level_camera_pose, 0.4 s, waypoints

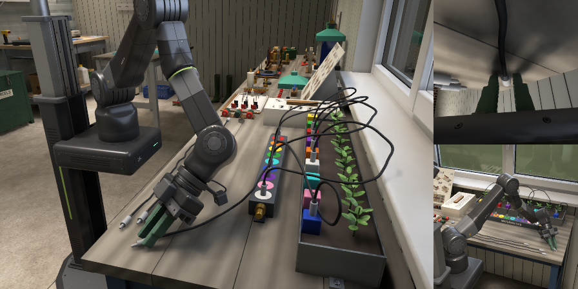R -138 412 507, -62 70 -35, 50 0 -87, 19. Base. Camera 1278, 0 39 92, 100 1 0
R466603377438570465550500413019 B500500500

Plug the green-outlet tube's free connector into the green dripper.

R466603377439570464550500414000
